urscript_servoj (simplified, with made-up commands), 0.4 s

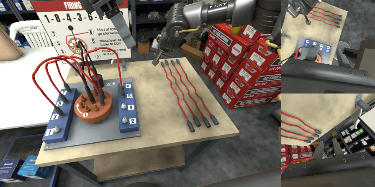R joints 116 23 -125 92 -52 -19 4, 723 -227 148, 70 -7 -72, 34 90 25, 30. L joints 138 12 -92 95 -61 44 107, 433 -39 384, 3 -41 -91, -100 -6 -1, 56. Torso joints 668. Base. Head -10 48. Camera 128 -16 513, 66 -12 -74, -18 -98 0
right: servoj([2.0284, 0.3949, -2.1880, 1.6044, -0.9034, -0.3368, 0.0687])
right: rq_move(185)
left: servoj([2.3999, 0.2056, -1.6115, 1.6499, -1.0656, 0.7722, 1.8751])
left: rq_move(125)
set_torso([0.668])
set_base([0.000, 0.000, 0.0000])
set_head([-0.1827, 0.8301])

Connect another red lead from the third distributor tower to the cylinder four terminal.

right: servoj([1.8430, 0.5212, -2.1703, 1.5034, -0.6323, -0.5242, -0.5170])
left: servoj([2.4024, 0.1996, -1.6120, 1.6429, -1.0671, 0.7776, 1.8740])
set_base([0.000, 0.000, 0.0002])
